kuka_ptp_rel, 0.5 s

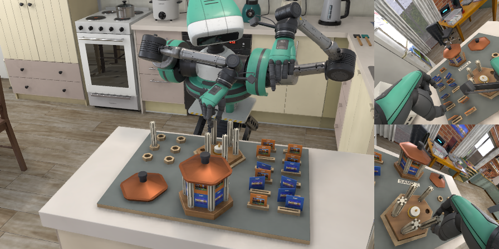R joints 130 -7 -93 89 -96 103 -63, 430 136 119, 2 -1 -100, 90 -44 2, 5, tips 12 31 124, 16 57 125, 6 45 63, -10 43 56, -22 41 51. L joints -11 102 72 115 97 -102 41, 400 331 289, -1 2 -100, -99 -12 1, 29, tips 15 -16 124, 15 -77 126, 6 -43 74, -10 -40 66, -22 -39 60. Torso joints 184. Base. Camera 1479 558 718, -79 -40 -47, -43 90 -3

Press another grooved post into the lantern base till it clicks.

R: PTP_REL {A1 0.73, A2 0.09, A3 0.75, A4 -0.46, A5 0.53, A6 0.61, A7 -0.66}
R: GRIP(6.7)
R: SET_thumb({thumb_x -4.1, thumb_y -19.1, thumb_z 6.0})
R: SET_index({index_x -2.6, index_y 18.3, index_z 7.1})
L: PTP_REL {A1 0.06, A2 -0.05, A3 0.05, A4 0.08, A5 0.03, A6 -0.07, A7 0.04}
L: GRIP(29.5)
